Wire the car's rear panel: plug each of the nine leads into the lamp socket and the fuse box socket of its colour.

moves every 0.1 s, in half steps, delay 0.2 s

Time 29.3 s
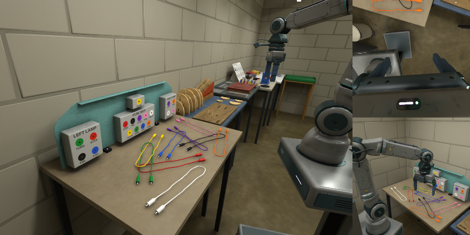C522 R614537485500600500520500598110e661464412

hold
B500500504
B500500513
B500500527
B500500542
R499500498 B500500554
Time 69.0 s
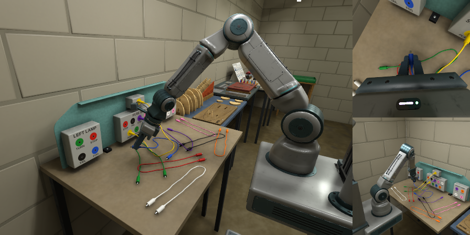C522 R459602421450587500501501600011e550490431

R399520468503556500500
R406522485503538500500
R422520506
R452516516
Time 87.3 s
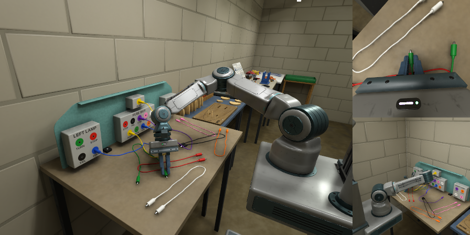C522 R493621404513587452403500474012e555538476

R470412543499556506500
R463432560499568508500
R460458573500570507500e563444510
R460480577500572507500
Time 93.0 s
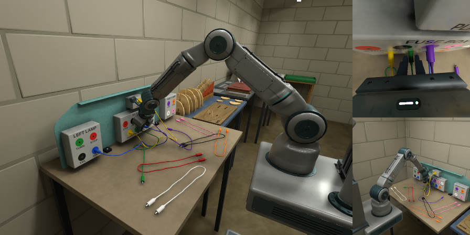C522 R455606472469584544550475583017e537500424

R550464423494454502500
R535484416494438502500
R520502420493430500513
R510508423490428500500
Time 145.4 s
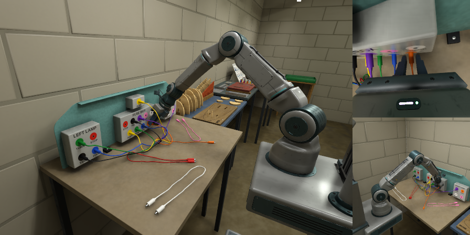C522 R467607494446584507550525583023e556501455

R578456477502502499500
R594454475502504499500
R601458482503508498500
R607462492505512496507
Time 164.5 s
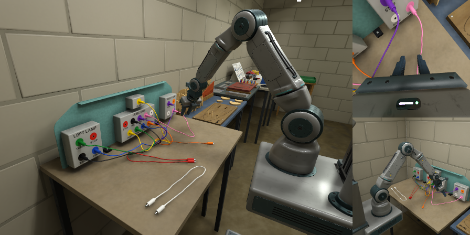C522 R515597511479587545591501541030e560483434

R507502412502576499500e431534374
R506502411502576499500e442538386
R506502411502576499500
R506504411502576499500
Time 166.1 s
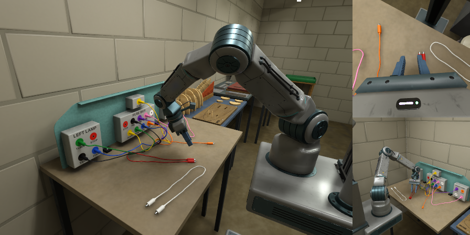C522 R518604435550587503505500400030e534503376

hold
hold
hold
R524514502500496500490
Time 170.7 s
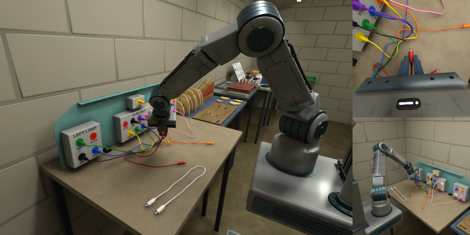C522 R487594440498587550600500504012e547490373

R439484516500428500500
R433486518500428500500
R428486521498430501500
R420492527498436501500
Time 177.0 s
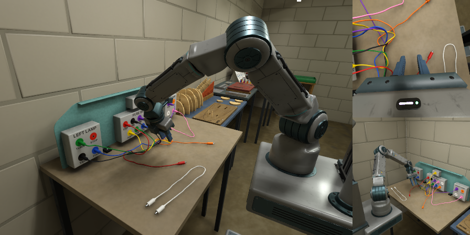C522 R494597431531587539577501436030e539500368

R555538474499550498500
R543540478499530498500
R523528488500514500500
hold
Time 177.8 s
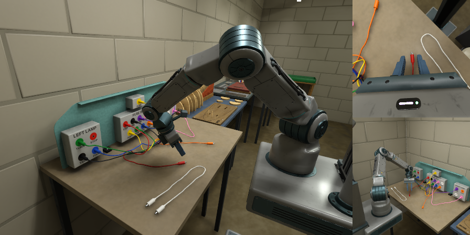C522 R509607423546587518536501407030e536504367

R502542499500498500500
R502560499
R502558499
R502546499
R500534500
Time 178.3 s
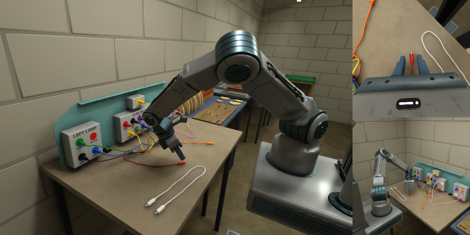C522 R509613422546587519536501407030e534508366

R498522501498500501500
R500510500
hold
hold
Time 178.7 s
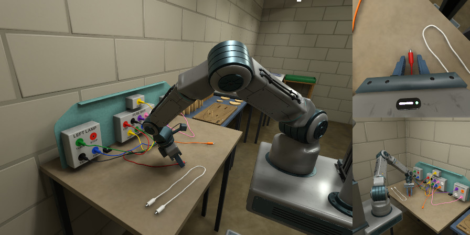C522 R509621422546587519536500407030e531512367

R501504502500500500470
hold
hold
hold
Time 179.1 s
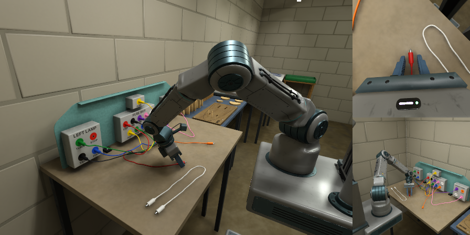C522 R509621422546587518536500407029e531512367

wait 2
R490478500500492500500
R476450498500480500500
R452428493500458500500
R437428490500440500500
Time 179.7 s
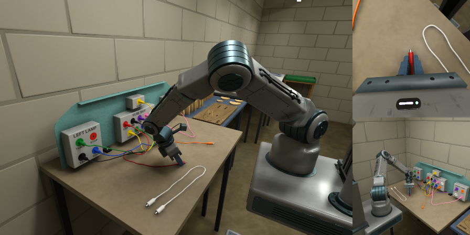C522 R508620422546587519538500407012e531512367

R426440488500430500500
R426450491500428500500
R427460492500428500500
R427466492500426500500
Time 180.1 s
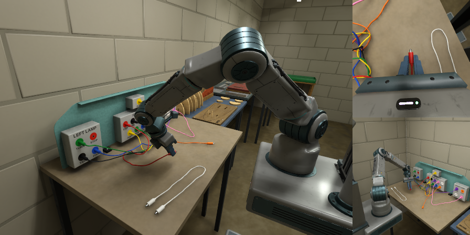C522 R497606421536587534568500427012e537505364

R427470492500426500500
R428470491500428500500
R428472491500428500500
R428474491500428500500
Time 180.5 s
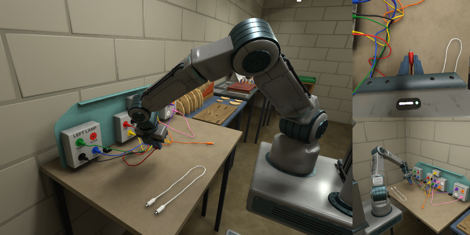C522 R482599419515587547595500470012e541500363

R427478492498428501500
R425478494498428501500
R422478493498428501500
R418478491500428500500
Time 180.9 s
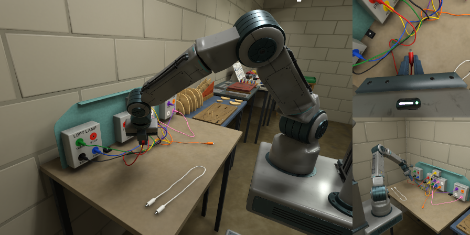C522 R468594417491587549598499519012e544496367

R412478493500428500500
R405482496498428501500
R398490507498440501500
R397502512498454501500
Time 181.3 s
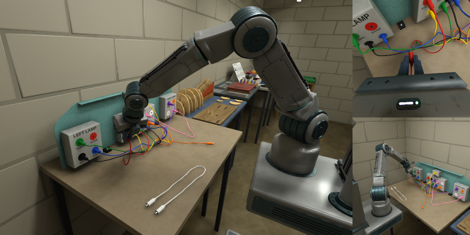C522 R451589416469587539577499564012e543492377

R414514499498474501500
R442520483
R473516480
hold
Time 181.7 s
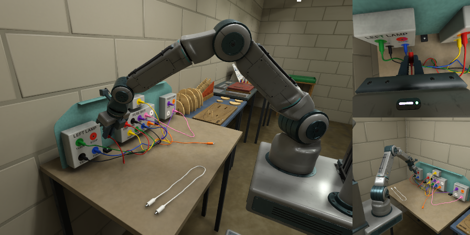C522 R432589418458587526552500586012e535498391

hold
hold
hold
R492500503
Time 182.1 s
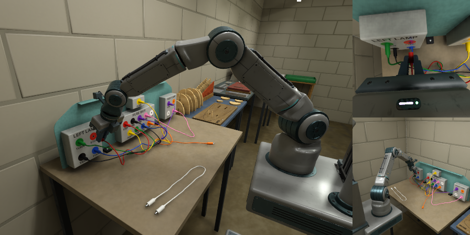C522 R428590415457587525551500586012e532501391

R485498506502500499500
R480500510
R480500510
R481500512
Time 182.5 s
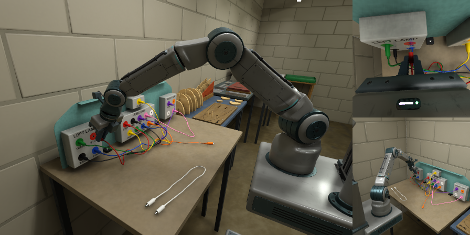C522 R427590416457587525551500586012e531503391

R483498510500500503500
R483500510
R483500510501500504500
R483500510
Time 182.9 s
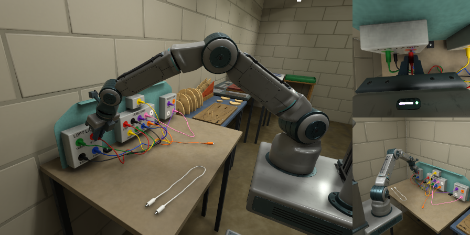C522 R424590418458587526551500586012e529506393

hold
R485500506
hold
R486500508
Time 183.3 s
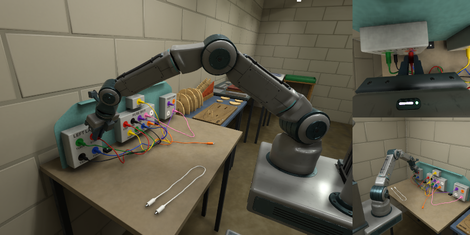C522 R423590418458587526552500586012e528507393

R482500509
R475500514504498505500
R474500515
hold
hold
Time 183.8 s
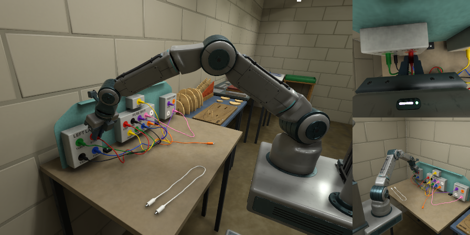C522 R422590418458587526552499586012e528507393

R490500503499500506500
R499500498500500503500
R500500497
hold
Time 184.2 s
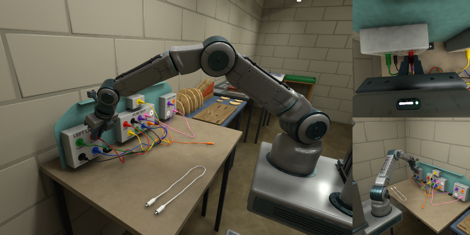C522 R422590418458587526551499586012e528508394

hold
R500500500500500500511
R500500497
hold
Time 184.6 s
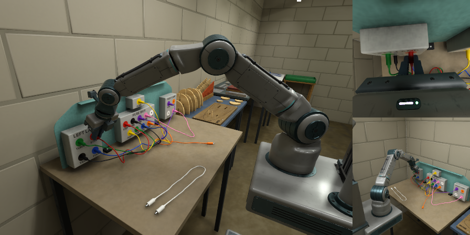C522 R422590418458587526551499586012e528507393

hold
R504496499
R523482490
R545468474500498500500
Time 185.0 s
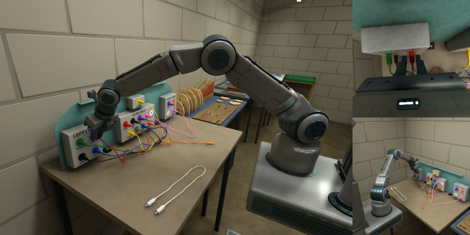C522 R422591418458587526551499586023e528507393

R573470450500486500500
R591488432500470500500
R598506424500450500500
R595516424499434498507
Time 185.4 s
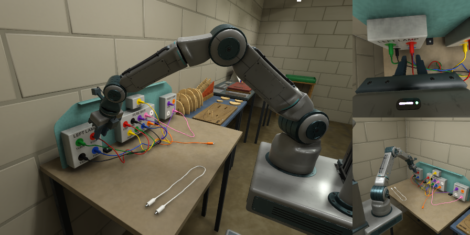C522 R430586413457587524548500587023e535498390

R589522429499426498500
R584524432499424498500
R580526433497424500500
R580526433497424500500
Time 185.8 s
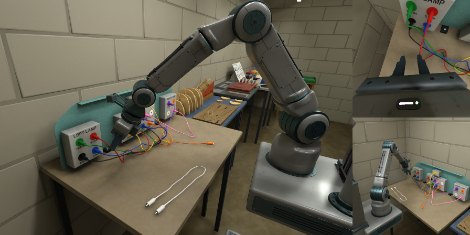C522 R449589397451587505510499600030e548485396

R581530434497424500500
R581534432499424498500
R583540430498428501500
R581544432497436500500
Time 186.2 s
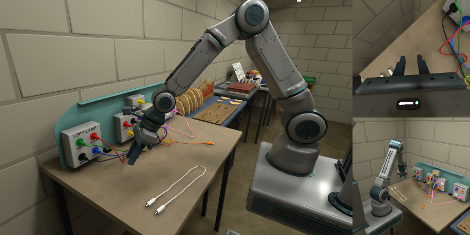C522 R465594384455587480459499591030e552482415

R566546445497456500500
R547544462499476498500
R524530479500490500500
hold
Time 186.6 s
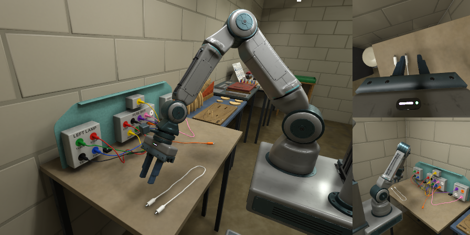C522 R480603371467587463425500566030e550488427

hold
R500500503
hold
R498516501
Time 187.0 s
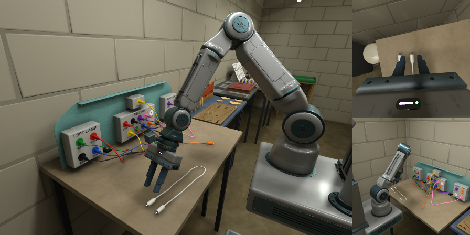C522 R484606368468587461422499563030e548490426

R497542500499502498500
R496560498
R499558498500502500500
R500544500
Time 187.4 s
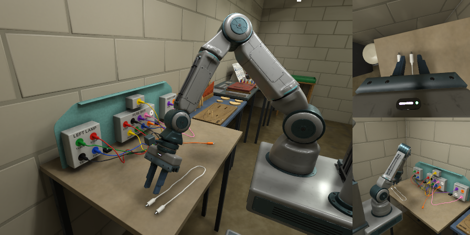C522 R483610368468587461422500563030e546492426

R503534500
R500522500
R500510500
hold
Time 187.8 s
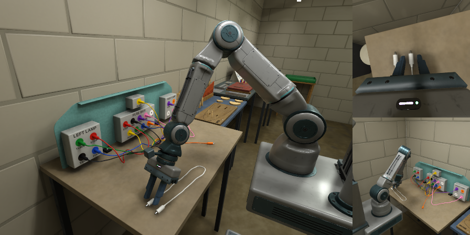C522 R483620368468587461423500564030e539497424

hold
R500504500500500500471
hold
hold
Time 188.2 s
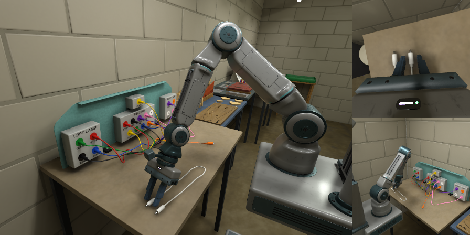C522 R483620368468586461423500564029e539497424

hold
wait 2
R500476513502502499500
R503444530502508499500
R506414555500522500500
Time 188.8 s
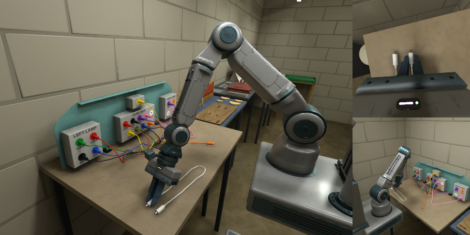C522 R483620368468586461423500563011e539497424

R513406578500538500500
R513410598500550500500
R512418606500556500500
R511428614500560500500
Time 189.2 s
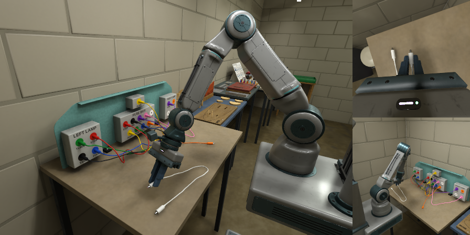C522 R485606378463587467433500574011e552486426

R510436620500564500500
R509444626500568500500
R509452628500568500500
R507458630502566499500
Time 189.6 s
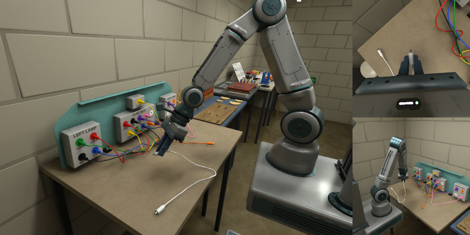C522 R487591400453587484468500595011e571474422

R505462631502566499500
R505468634502562499500
R502472636502558499500
R500480637502550499500
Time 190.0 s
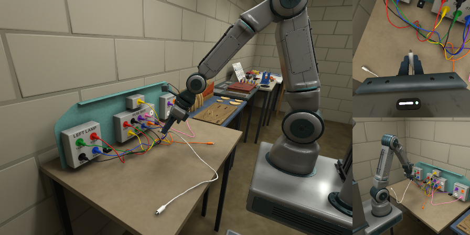C522 R489582426451587506514500599011e579469413

R499484636500542500500
R495494636501526502500
R490500637
R481514632
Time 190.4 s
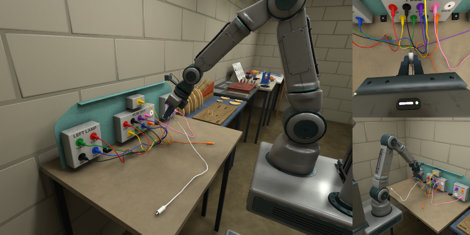C522 R490578453456587523547501588011e577469412

R472526626
R461546612
R454560595
R452562566
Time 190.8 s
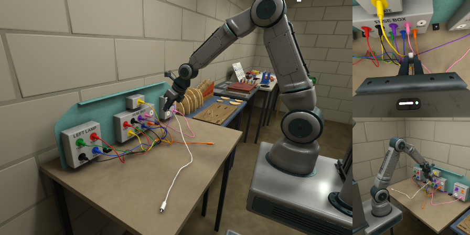C522 R487580479457587525552500586011e571475428

R460554540
R475532516
R491514504
hold
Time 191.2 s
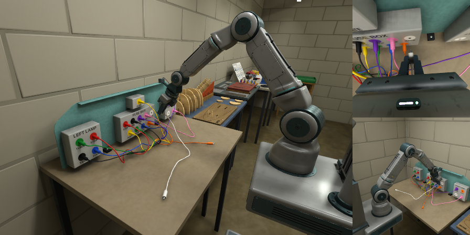C522 R479591495457587525552500586011e562486441

hold
hold
R486498505e494508509
R475496514499500498500
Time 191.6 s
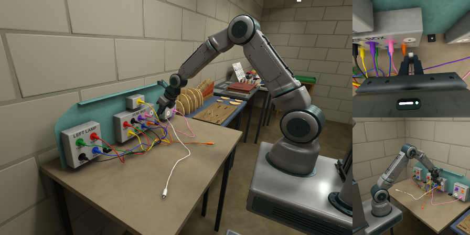C522 R478593495457586526551500586011e560488442

R472498516
R475500514
R480500510501500502500
R483500510
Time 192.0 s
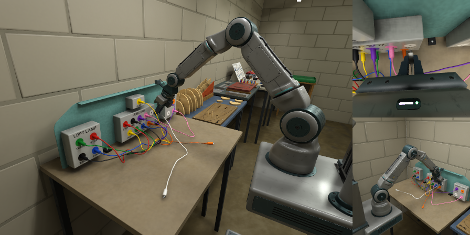C522 R474593497458587525551500586011e559490444

R484500509501500502500
R484498509502500503500
R484498509
hold
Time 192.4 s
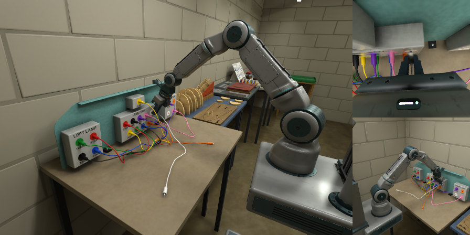C522 R471593499458587525551500586011e557492445

R491498504
hold
hold
R489498506
R486498508
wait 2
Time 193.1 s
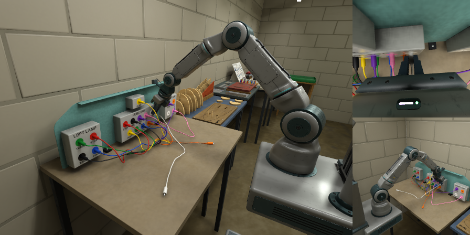C522 R470593499457587526551500586011e556493445

hold
R492498503502500503500
R500498500501500502500
hold
